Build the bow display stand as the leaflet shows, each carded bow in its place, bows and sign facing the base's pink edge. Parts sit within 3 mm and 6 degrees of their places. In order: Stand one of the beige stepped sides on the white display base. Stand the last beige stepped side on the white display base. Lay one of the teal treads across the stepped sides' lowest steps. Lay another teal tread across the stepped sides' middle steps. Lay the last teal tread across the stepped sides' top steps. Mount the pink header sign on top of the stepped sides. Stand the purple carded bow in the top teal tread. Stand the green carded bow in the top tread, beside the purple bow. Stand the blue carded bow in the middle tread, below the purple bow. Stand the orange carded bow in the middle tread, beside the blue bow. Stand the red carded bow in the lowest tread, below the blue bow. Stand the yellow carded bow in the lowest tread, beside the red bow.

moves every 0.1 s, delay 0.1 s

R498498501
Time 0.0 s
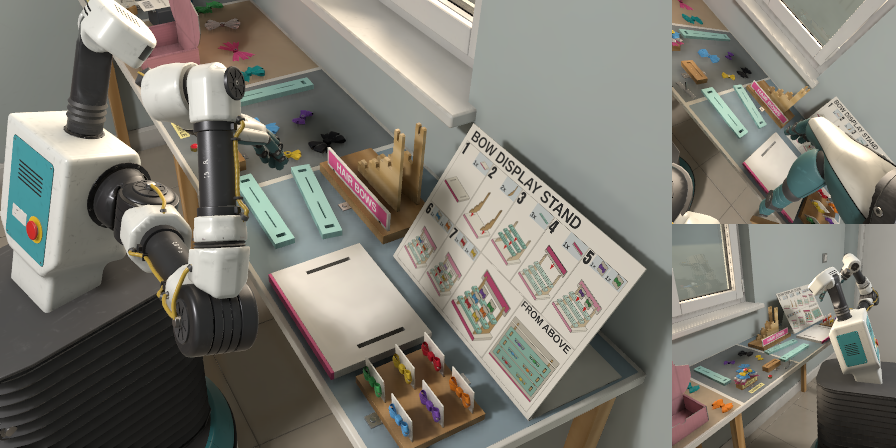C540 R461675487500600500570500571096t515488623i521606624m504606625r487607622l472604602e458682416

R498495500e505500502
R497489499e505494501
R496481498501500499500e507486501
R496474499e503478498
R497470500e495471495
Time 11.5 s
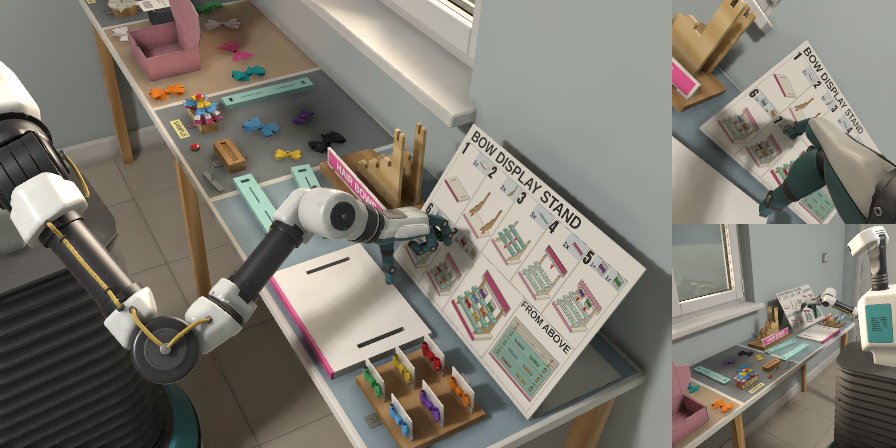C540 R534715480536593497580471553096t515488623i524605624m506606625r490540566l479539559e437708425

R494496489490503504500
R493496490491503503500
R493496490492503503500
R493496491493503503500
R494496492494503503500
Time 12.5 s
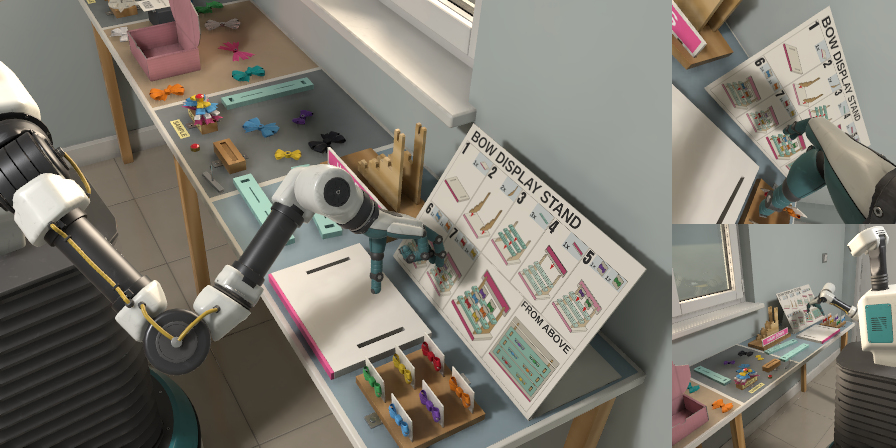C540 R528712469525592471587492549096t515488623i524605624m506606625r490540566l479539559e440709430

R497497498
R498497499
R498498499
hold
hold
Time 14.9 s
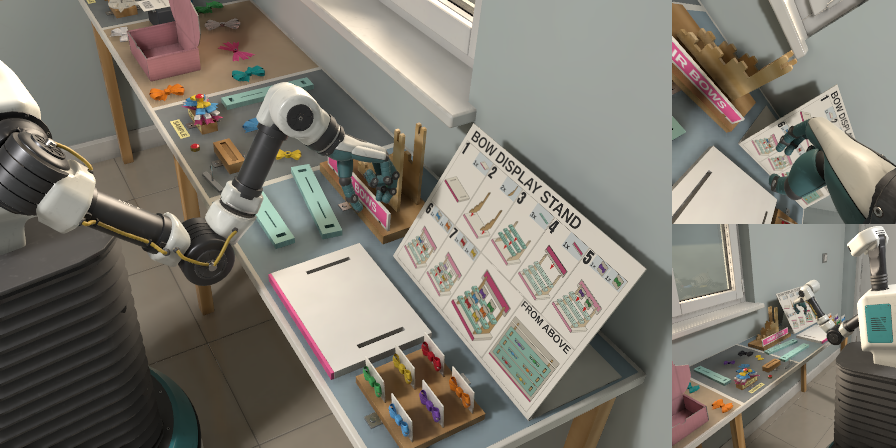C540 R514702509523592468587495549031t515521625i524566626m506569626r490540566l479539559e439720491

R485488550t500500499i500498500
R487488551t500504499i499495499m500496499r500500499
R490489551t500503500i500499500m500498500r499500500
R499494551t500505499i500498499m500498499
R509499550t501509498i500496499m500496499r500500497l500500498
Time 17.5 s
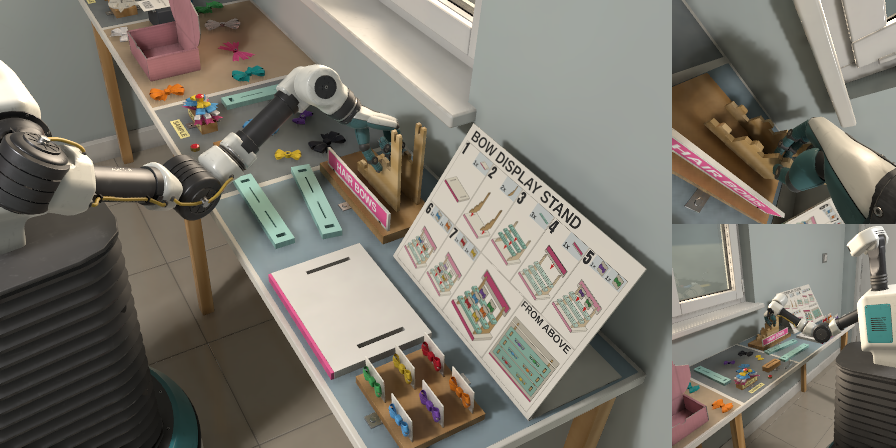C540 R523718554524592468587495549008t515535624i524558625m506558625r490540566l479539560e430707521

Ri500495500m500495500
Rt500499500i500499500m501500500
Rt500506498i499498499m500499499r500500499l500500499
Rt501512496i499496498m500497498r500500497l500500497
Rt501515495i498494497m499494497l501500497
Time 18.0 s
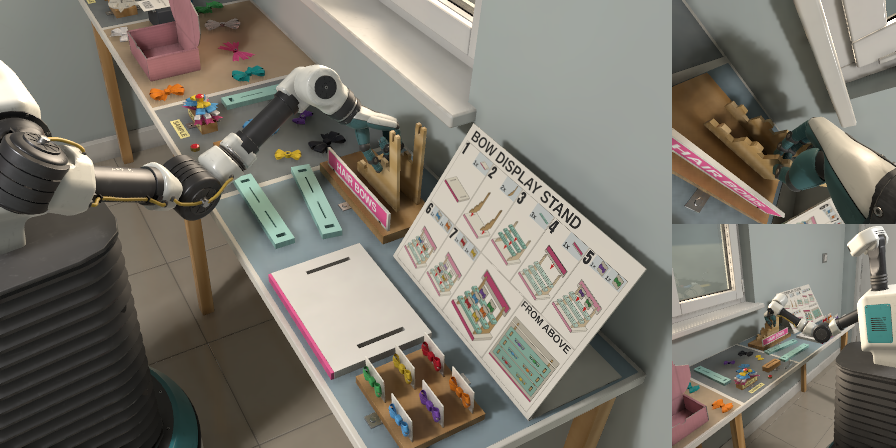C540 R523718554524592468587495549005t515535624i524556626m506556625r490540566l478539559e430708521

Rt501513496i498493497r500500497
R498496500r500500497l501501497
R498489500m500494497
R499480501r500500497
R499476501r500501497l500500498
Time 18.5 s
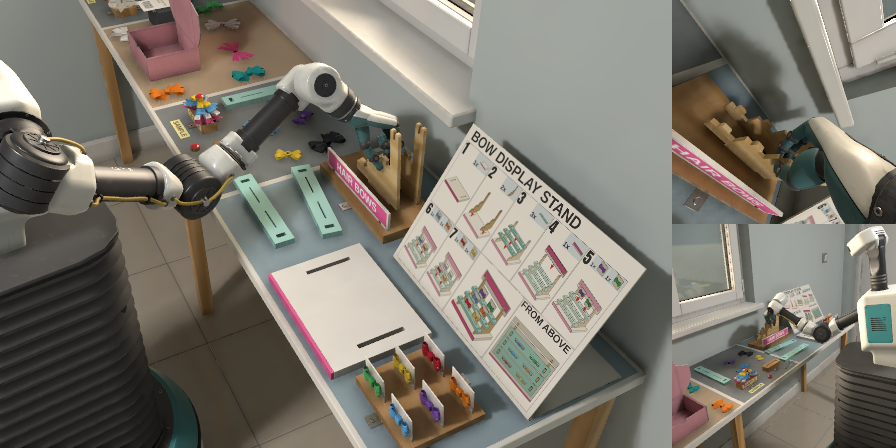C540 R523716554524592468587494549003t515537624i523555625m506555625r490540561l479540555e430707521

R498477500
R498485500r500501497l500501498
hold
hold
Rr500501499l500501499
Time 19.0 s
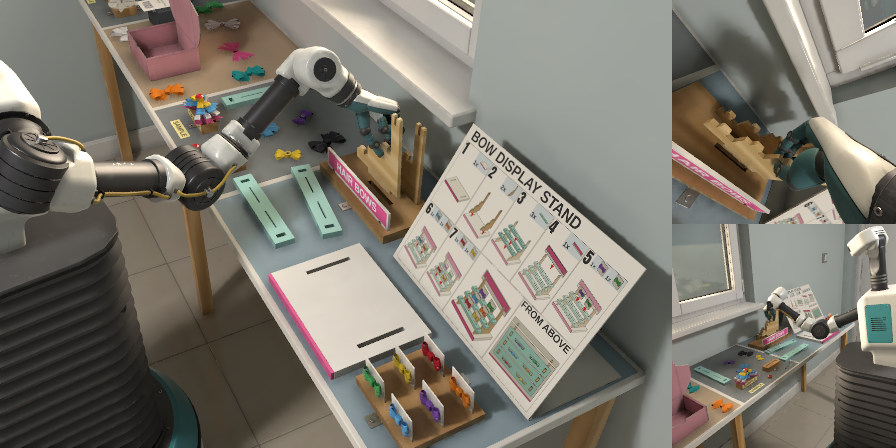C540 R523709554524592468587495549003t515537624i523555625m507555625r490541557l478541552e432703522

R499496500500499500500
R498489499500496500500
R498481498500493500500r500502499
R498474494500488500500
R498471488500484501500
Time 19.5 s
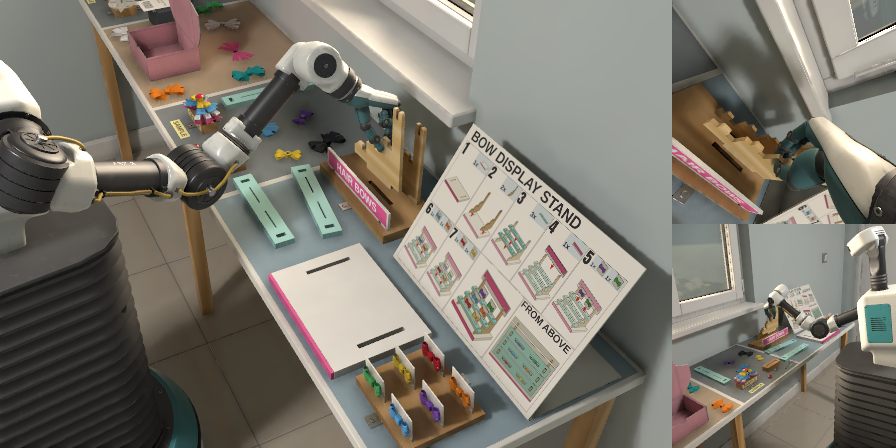C540 R523704554526592470583495555003t515537624i523555625m507555625r490543556l478542551e433702522

R497474479500482501500
R496480471500482501500
R496488462500481501500
R496494456500481501500
R496498453500481501500
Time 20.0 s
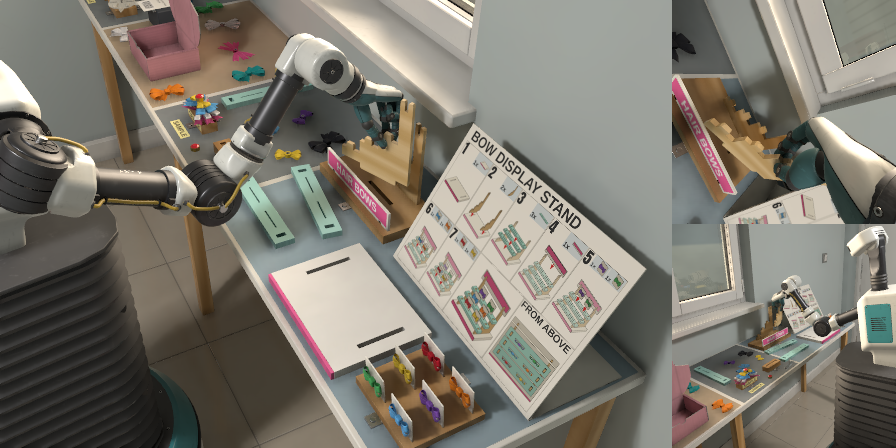C540 R523695540533592480561496579003t515537624i523555625m507555625r490543556l478542551e441704512

R496499452500481501500
R496498451499481501500
R496498452499481501500
R496499452500481502500
R496501452500481502500
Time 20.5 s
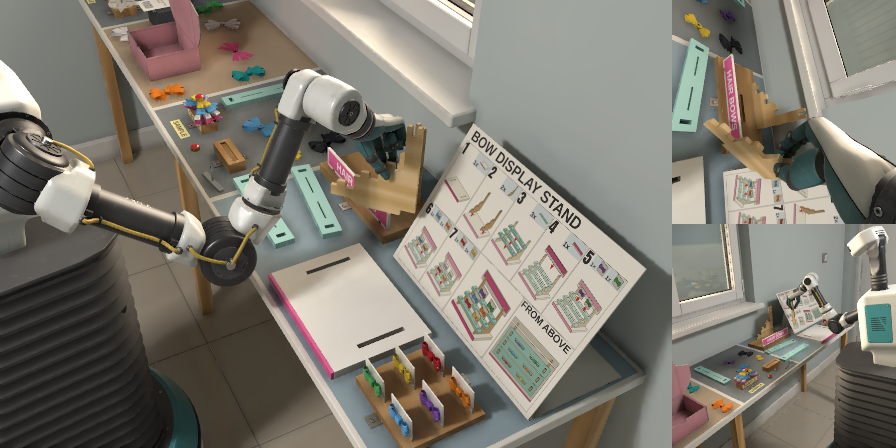C540 R522695515537592491529498596003t515537624i523555625m507555625r490543556l478542551e451709479

R496503452500481502500
R497504453500481502500
R497506453501482502500
R497508453501482501500
R497509453500482501500
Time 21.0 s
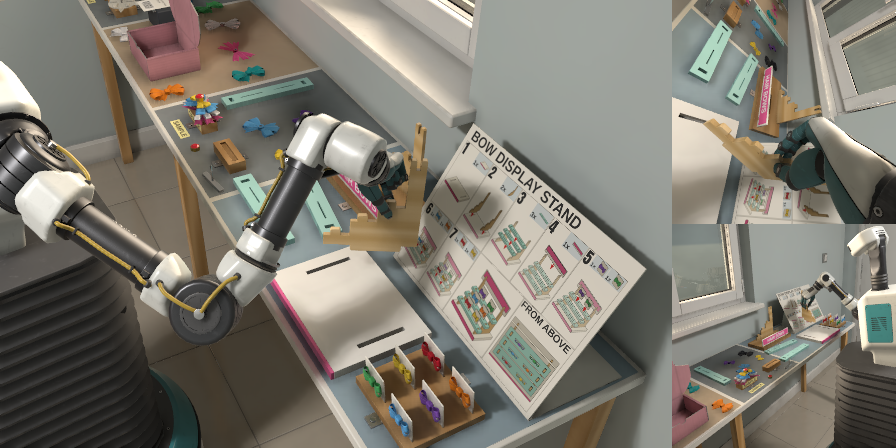C540 R521698491536593503495499600003t515537624i523555625m507555625r490543556l478542551e451698436

R498510454500481501500
R498512455500481502500
R497513456500482501500
R497516460500483501500
R497519466500485501500
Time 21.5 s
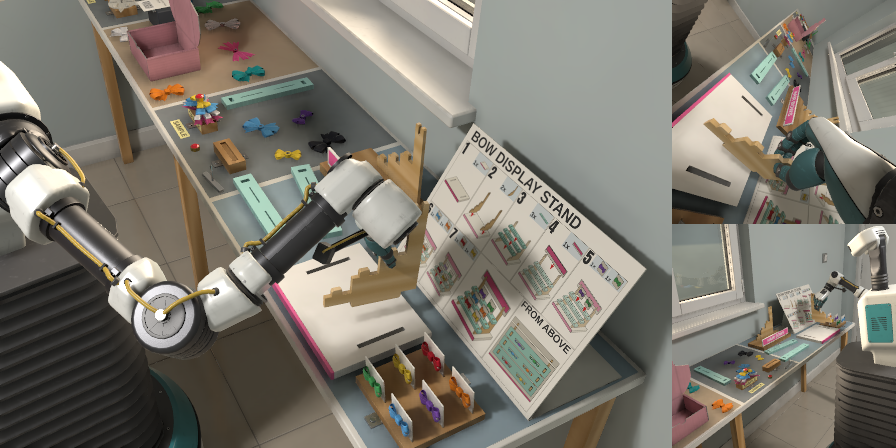C540 R520705467532594514462499593003t515537624i523555625m507555625r490543556l478542551e445684417

R497520479500491501500
R497518491499496500500
R497510498
hold
hold
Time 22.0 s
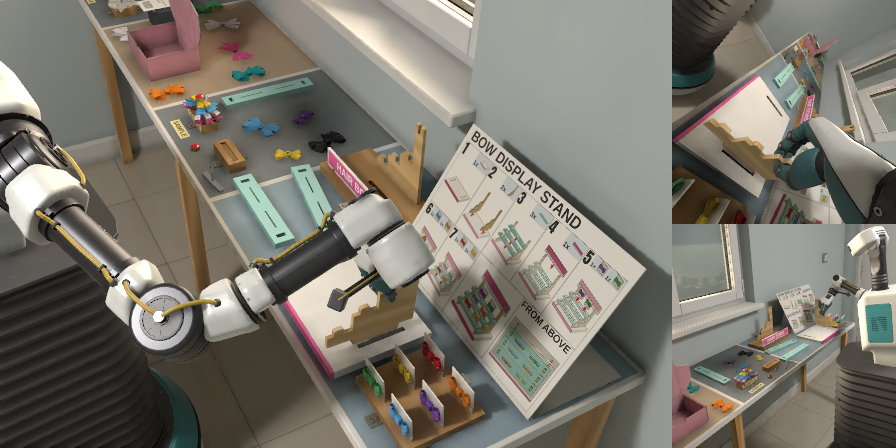C540 R520714460529594518452498588003t515537624i523555625m507555625r490543556l478542551e444684416

hold
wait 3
R503499500
R506501501
R505502502
R501501501
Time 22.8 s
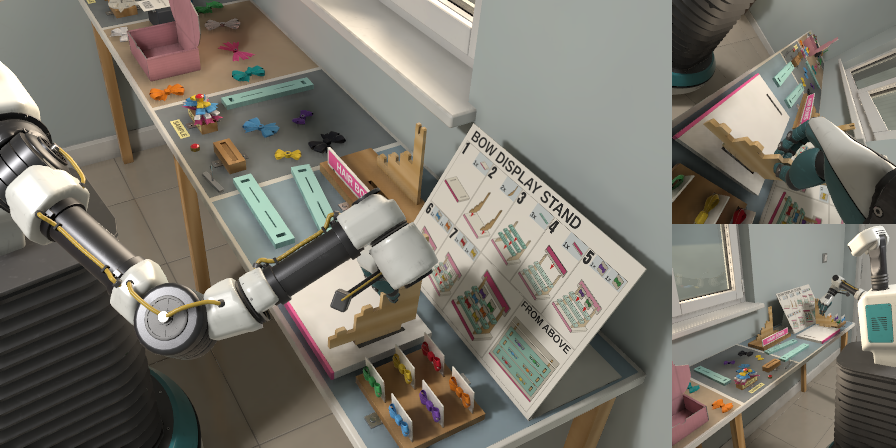C540 R521714460529594518452498588003t515537624i523555625m507555625r490543556l478542551e446686419

R498500500
R498501499
R499501500
R500501502
R501500502
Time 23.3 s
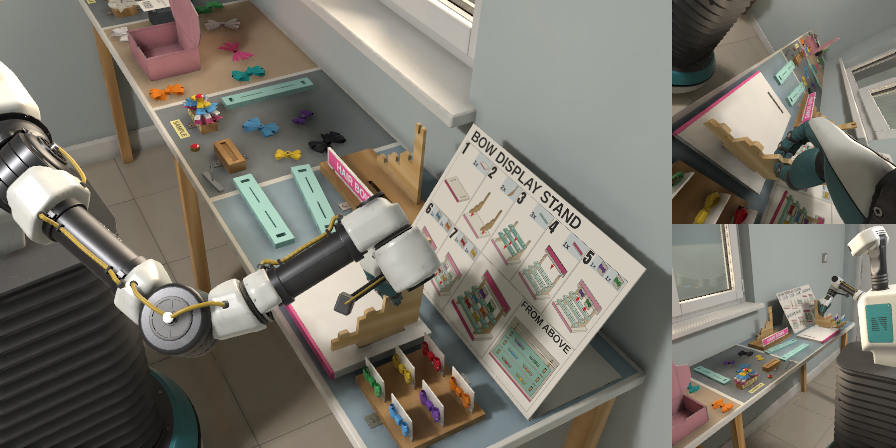C540 R522716460529594518452499588003t515537624i523555625m507555625r490543556l478542551e447687420

R501500501501500499500
R499500500
R496501500501500498500
hold
hold
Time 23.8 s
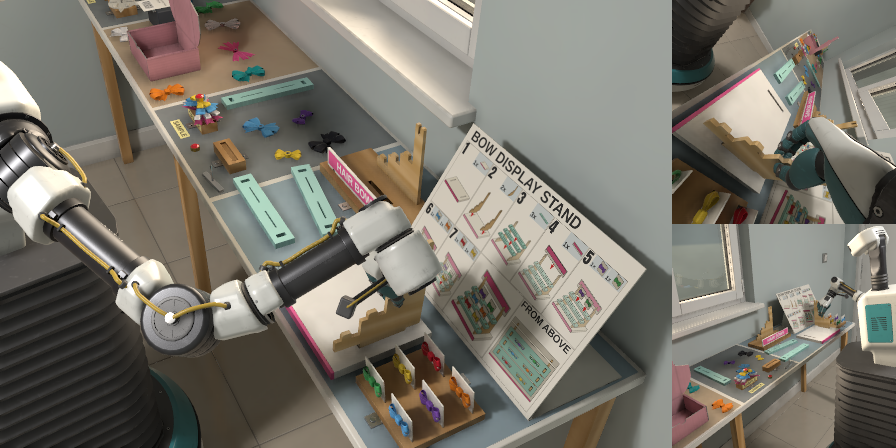C540 R523718460530593519452498588003t515537624i523555625m507555625r490543556l478542551e446688420

hold
hold
R497500500501500499500
R496502499501500498500t501510497i500495499m499495498
R496502498t500503499i500498499m500498499
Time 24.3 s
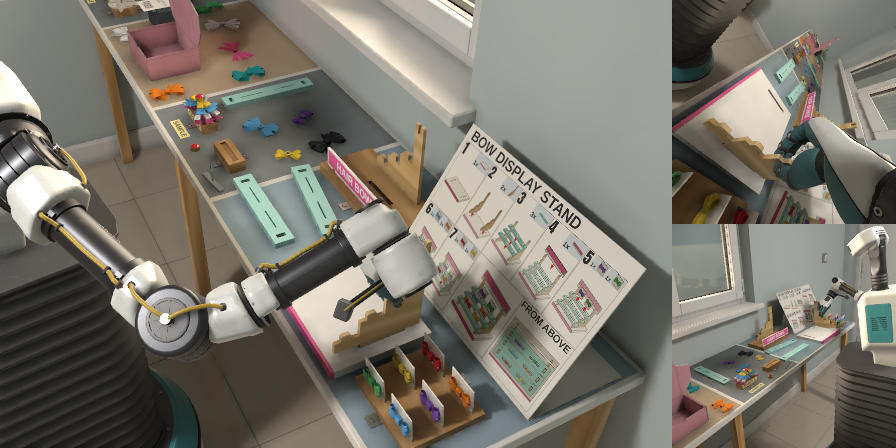C540 R522718460532593520452498588003t515537624i523555625m507555625r490543556l478542551e445687419

R497501499501500498500t500499500i500501500m500501500
Rt500497500i500503500m500503500
Rt500495500i500505500m500505500
Rt500494500i500506500m500507500r500498504l501498502
Rt500497500m500505500r500499503l500499503
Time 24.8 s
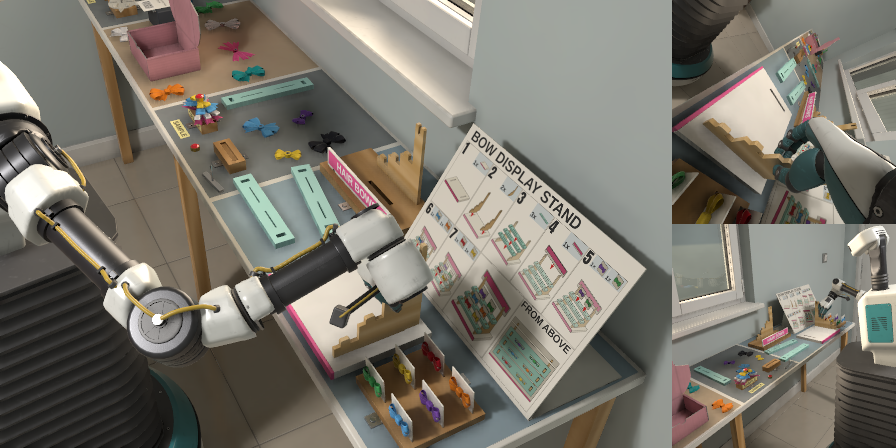C540 R522719460534592521452498588012t515533624i524559625m507559625r490543556l478542551e444686416

Rr500498507l500498505
Rr500499504l500499503
Rl500500502
Rr500500502l500500502
hold
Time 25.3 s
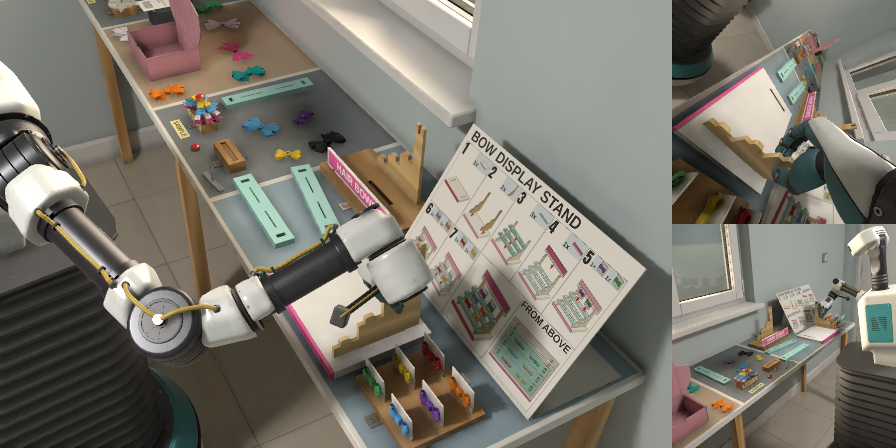C540 R522719460534592521452498588018t515530624i524563625m506563625r490541562l478540556e444686416

Rr500500502
R497495500r500500502l501500501
R495488499l501500501
R492479497r500499501
R488471496l500500501
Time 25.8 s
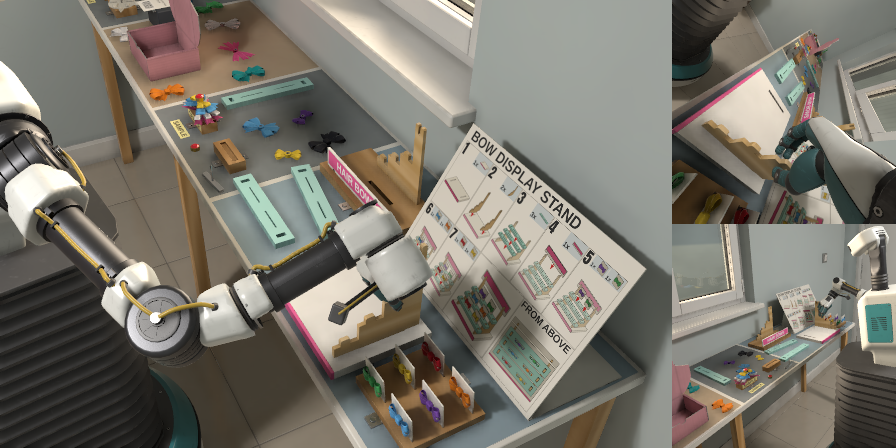C540 R521717459534592520452498588018t515530624i524563625m506563625r490541565l479540559e443684415

R487467499500502500500
R490473512500507500500
R495483526500511500500
R498492538501514500500
R501496545501517500500
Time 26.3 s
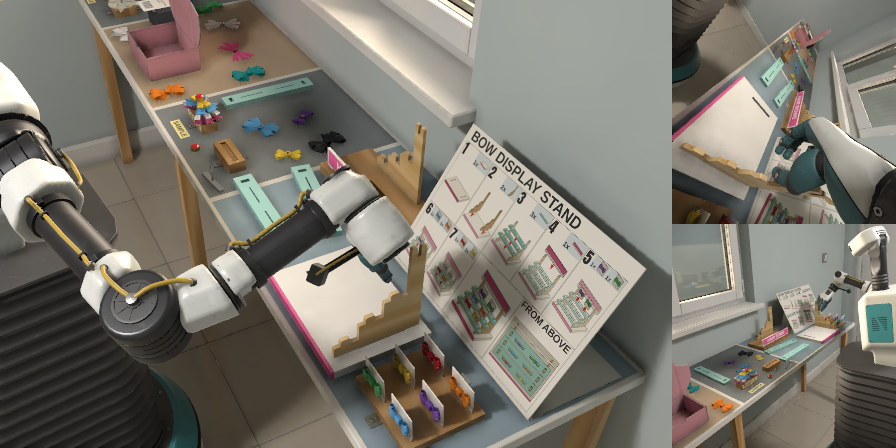C540 R517705465536592516462499593018t515530624i524563625m506563625r490540566l479540559e440672408

R501498548501518500500
R502497550501519499500
R502497550501519499500
R502497550501519499500
R502497549500519499500
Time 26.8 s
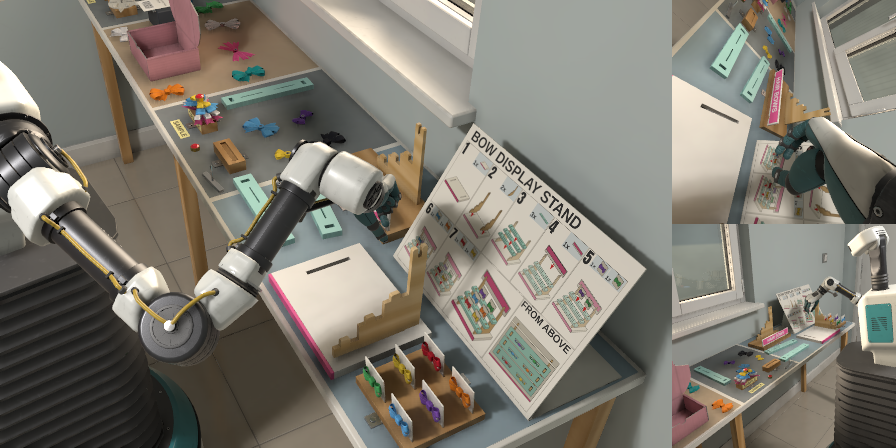C540 R519705490539592505494497600018t515530624i524563625m506563625r490540566l479540559e445693421

R502496549500519499500
R502497549500519499500
R502497549500519499500
R502498549500519500500
R502498549500519500500
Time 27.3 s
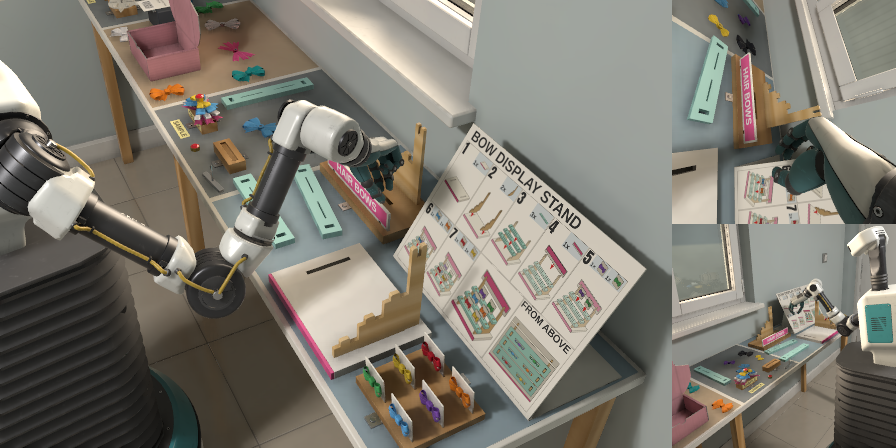C540 R520703516539592493528495596018t515530624i524563625m506563625r490540566l479540559e448715466

R502499548500519500500
R502499548499518499500
R503499548499518499500
R503498549499519499500
R503498549499519499500
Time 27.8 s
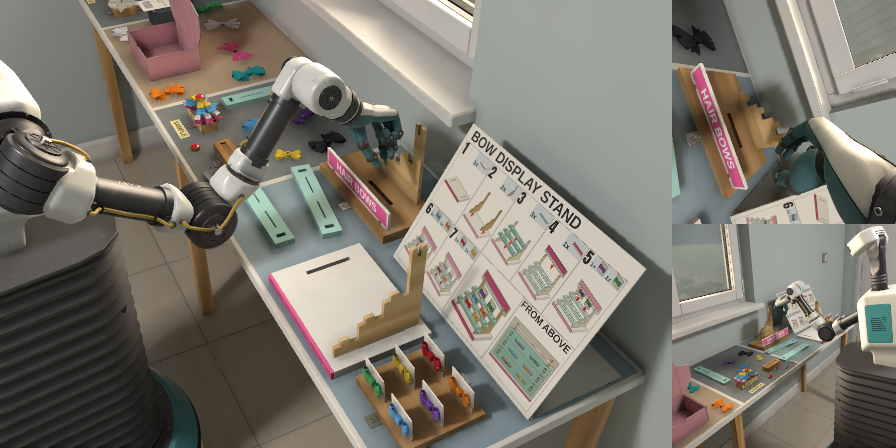C540 R521703541534592481559495581018t515530624i524563625m506563625r490540566l479540559e439712506

R504499547500518499500
R510500542500518499500
R517500535500517499500
R524503525500515499500
R526508514500512499500
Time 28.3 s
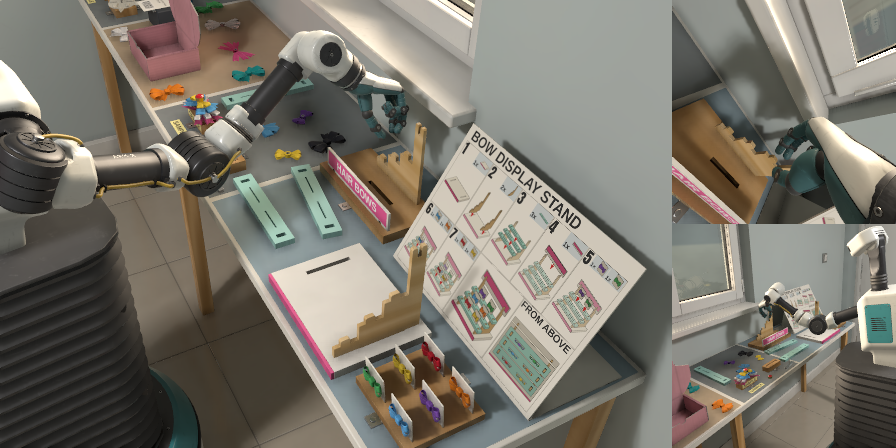C540 R526703563527592471582494557018t515530624i524563625m506563625r490540566l479540559e434697524

R519513502500507500500
R510514496500503500500
R503510496
hold
hold
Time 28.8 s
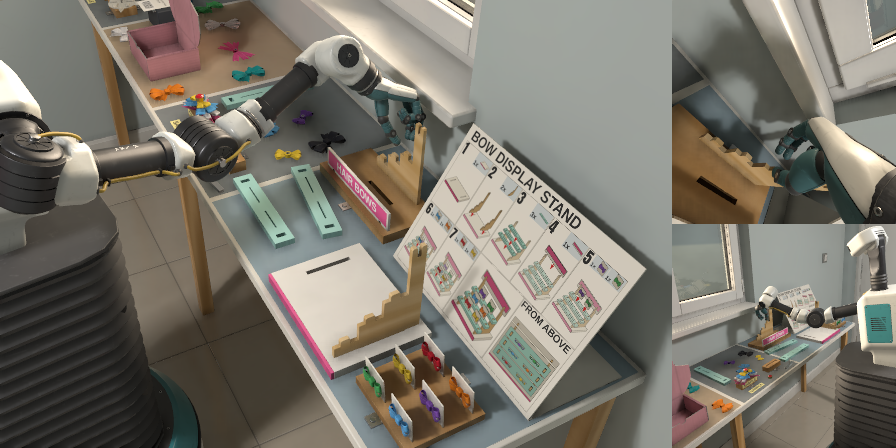C540 R533708565524592469587495550018t515530624i524563625m506563625r490540566l479540559e439689525

hold
hold
R499498499
hold
R499498499
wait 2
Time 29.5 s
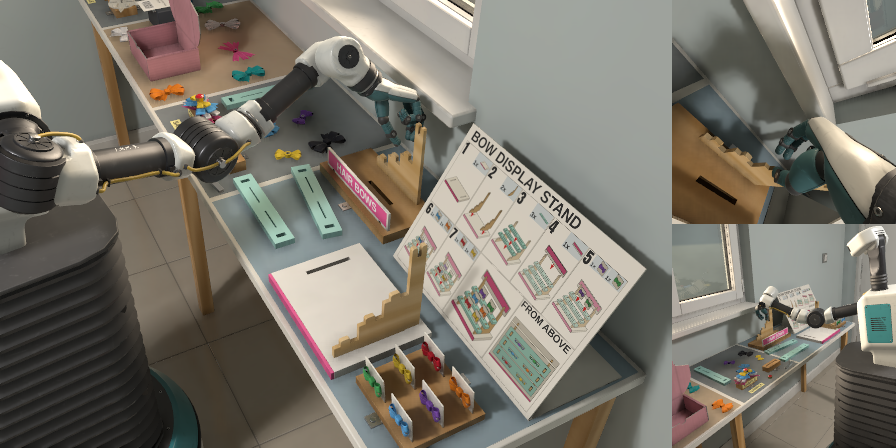C540 R533708564524592469587494550018t515530624i524563625m506563625r490540566l479540559e439689525

R499504497
R500511495
R501517494501500499500
R501517494
R501514495
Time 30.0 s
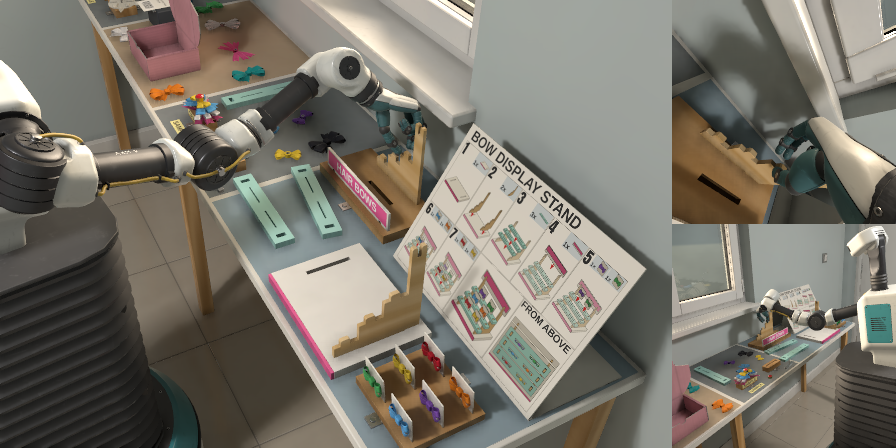C540 R534714562525592469587493550018t515530624i524563625m506563625r490540566l479540559e438692523

R500509496t500504500i500495500m500496500
R499505497
R499503499i500495500m500496500
Rt500503500i500494500m500495500
R499499500t500503500i500495500
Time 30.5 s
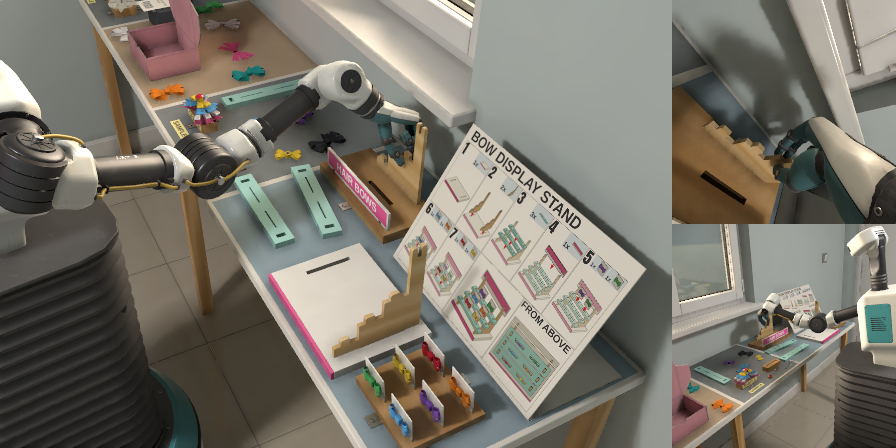C540 R535719561525592470587493550009t515534624i524558626m506559625r490540566l479540559e438696522

Rt500503500i500494499m500495500
Rt500499500i500499499m500495500
Rm500497500
Rt501507498i499496499m500499499
Rt501514496i498494498m499498498r500500498l500500498
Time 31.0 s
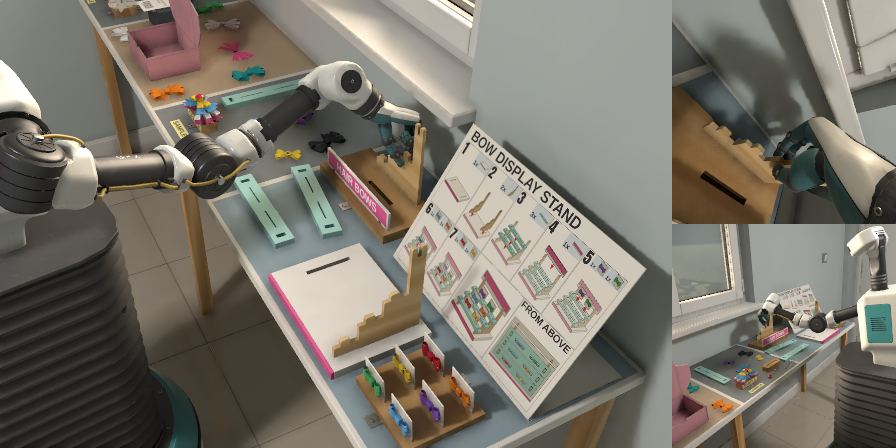C540 R535719561525592470587493550006t515533625i524554625m507554626r490540566l479540559e438696522

Rt501517495i498492498m499496497r500500497
Ri498492497m499494497l501500497
Rr500500497
R498498500r500500497l501501498
Rt502514495l500500498
Rr500500497l500500498
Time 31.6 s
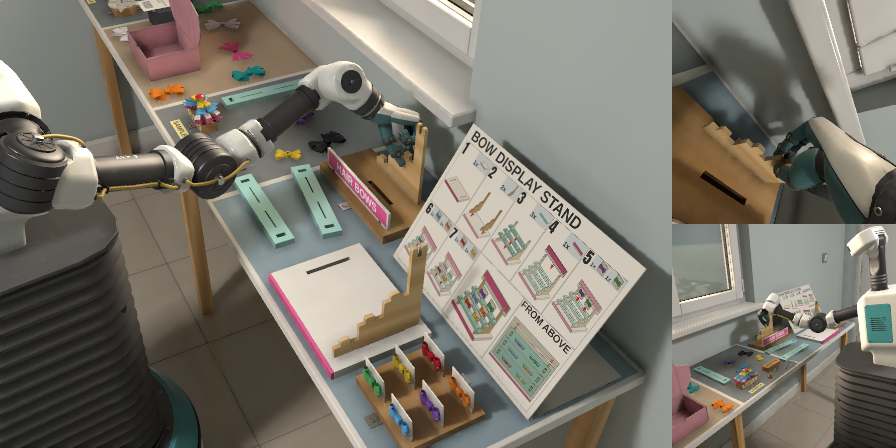C540 R535719561525592470587493550003t515536624i524554626m506554625r491540561l479540556e438696522

hold
Rr499501497l500501498
hold
R498493501
R498484500r500501499l500501498
R498477500
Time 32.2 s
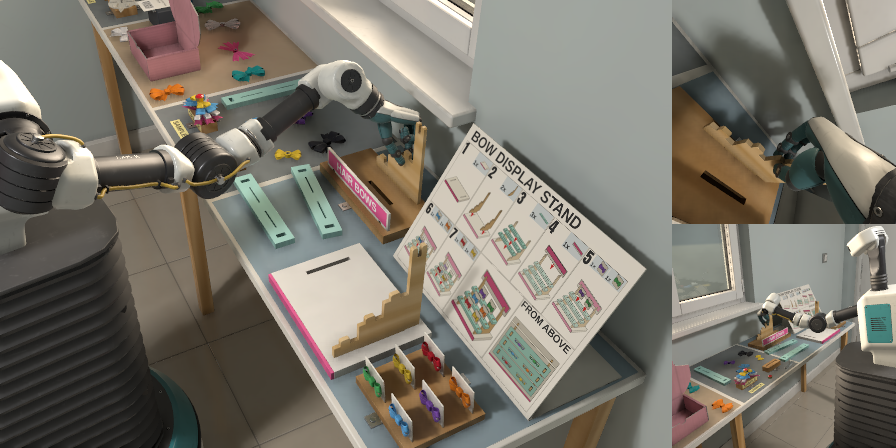C540 R535718561524592469587493550003t515536624i524554626m506554625r490540557l478541552e438696522

R498475500
R498480500t501514495r500502499
hold
hold
R499498500
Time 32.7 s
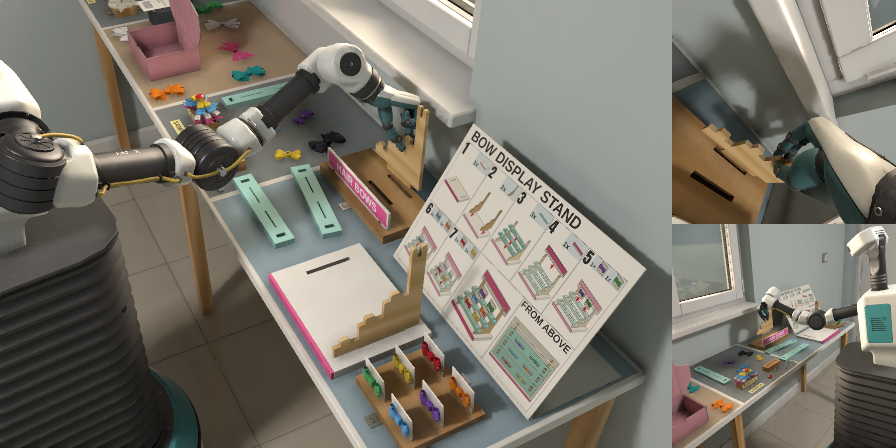C540 R535710561525592470587493550003t515536624i524554626m506554625r490543556l478542551e439692523

hold
R497495498500499500500
R495492494500495500500
R491487489500491501500
R488484484500487501500
R486480481500483500500
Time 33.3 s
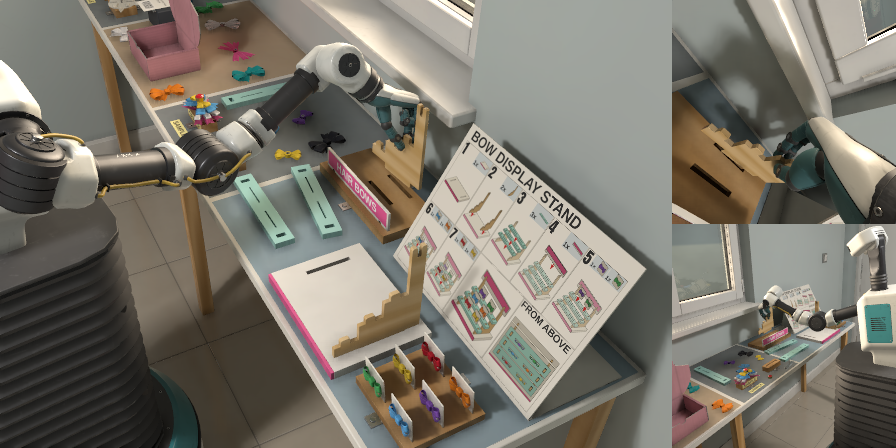C540 R533707559526592471583494555003t515536624i524554626m506554625r490543556l478542551e439695521

R484481478500481501500
R483482477500481501500
R483484476501481501500
R483486476501481501500i498491496
R482489475500482502500
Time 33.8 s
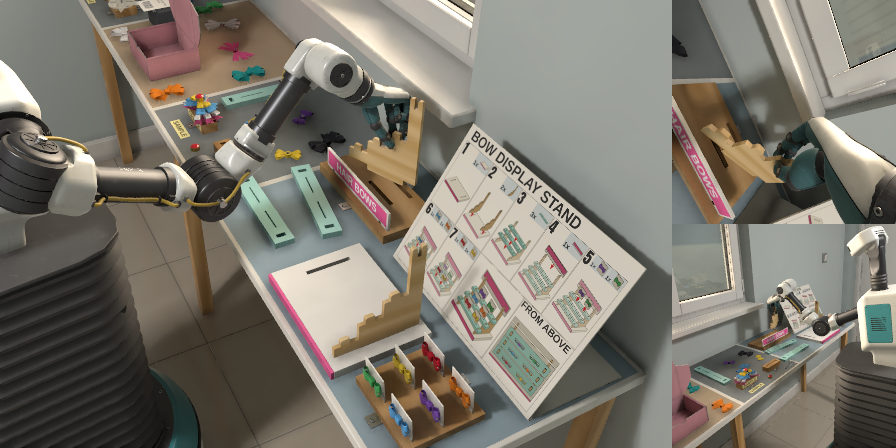C540 R526699548533593482561494579003t514536624i524554626m506554625r490543556l478542551e441704513

R482491474500482502500
R482493474501481502500
R482495473501481502500
R482497472501481501500
R482499472500481501500
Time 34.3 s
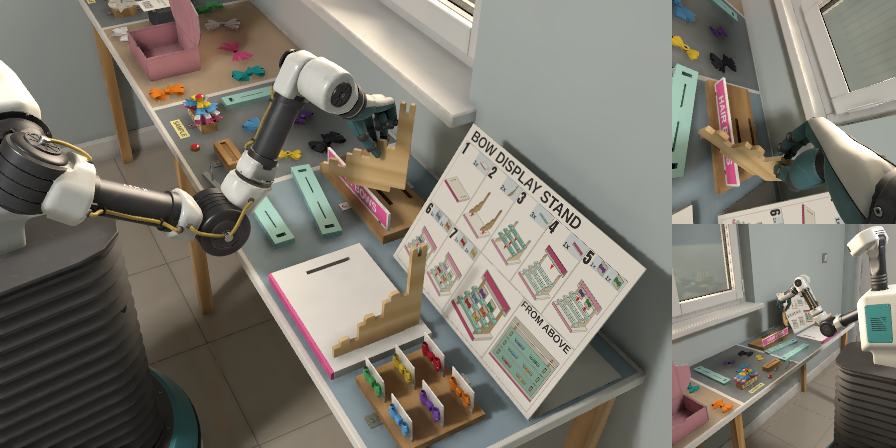C540 R518695534536593495531494595003t514535624i524553625m506554625r490543556l478542551e447709495

R481499472500482502500
R481501472501482502500
R482504473501481502500
R483507474501481502500
R484510476501481502500
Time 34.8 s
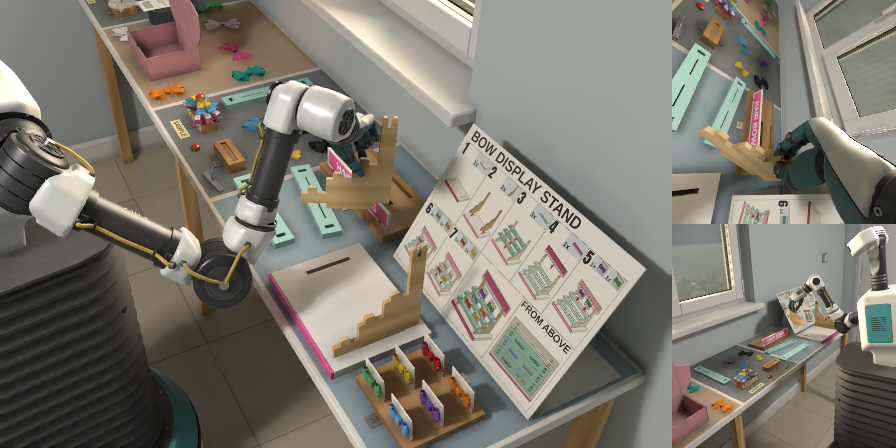C540 R509696520535594507497494600003t514535624i524553625m506554625r490543556l478542551e451711465

R485513476501482502500
R485515477501482502500
R486518478501482502500
R488523480501484502500
R491524485501488502500
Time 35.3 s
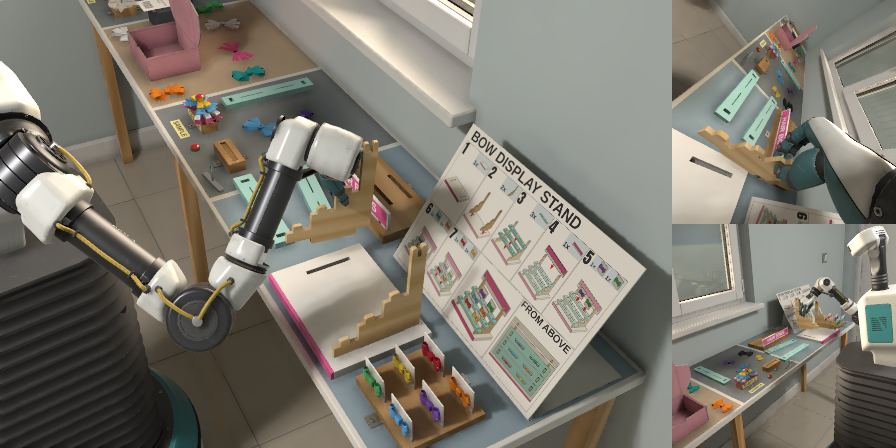C540 R501704508528594519464492593003t514535624i524553625m506554625r490543556l478542551e448704436

R495522493500494501500t503514495i498492497
R497515498500498500500
hold
R499499500
hold
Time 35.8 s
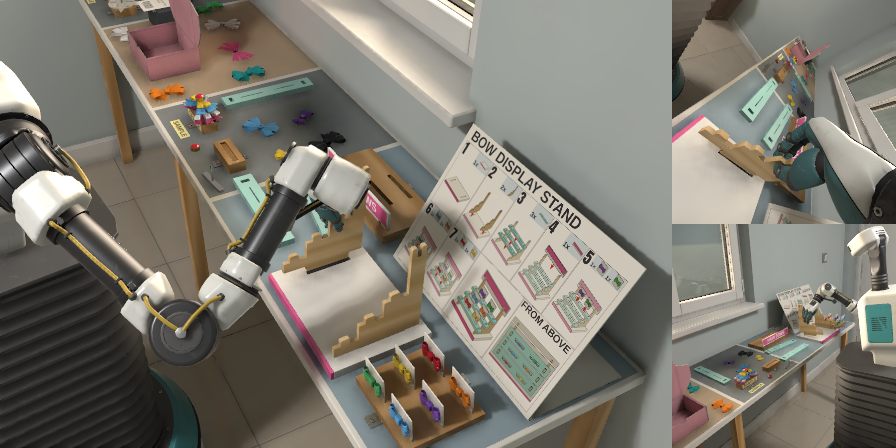C540 R498715504524594522454491588003t514535624i524553625m506554625r490543556l478542551e444703429

hold
hold
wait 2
R498499500501503499500
R497500500502506498500
hold
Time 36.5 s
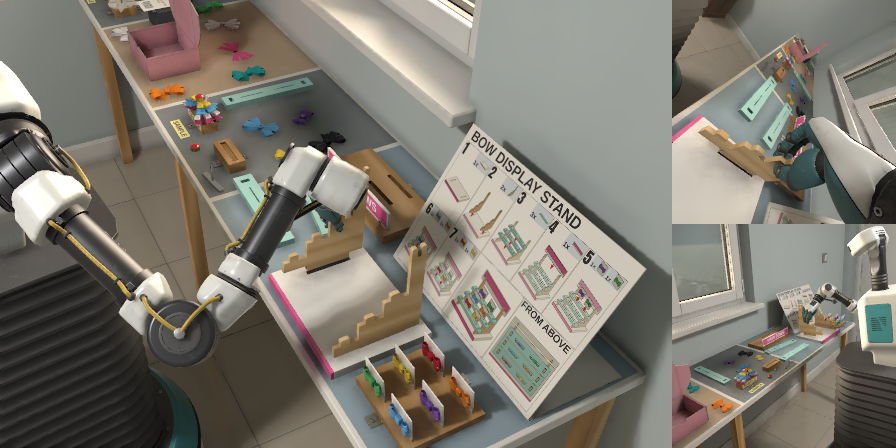C540 R499715504526594522456491589003t514535624i524553625m506554625r490543556l478542551e444703428

R498499500
R498500501
R498501501
R499501501
R499501500
